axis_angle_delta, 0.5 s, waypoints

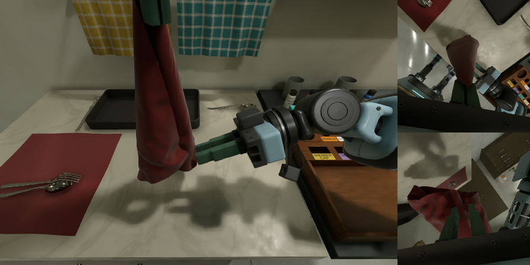R 419 -7 963, -13 93 -34, -92 1 38, 20. L 432 43 1174, 0 0 -100, 56 -83 0, 2. Base. Head 0 45. Camera 227 0 1206, 71 0 -71, 0 -100 0

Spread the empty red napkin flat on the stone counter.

right position: -0.1 -2.5 0.6; rotation: 0.33 -0.94 -0.03 2.6; gripper: 2.3
left position: 0.5 0.3 0.0; rotation: 0.00 0.00 -1.00 18.8; gripper: 0.0
base: 0.0 0.0 0.0
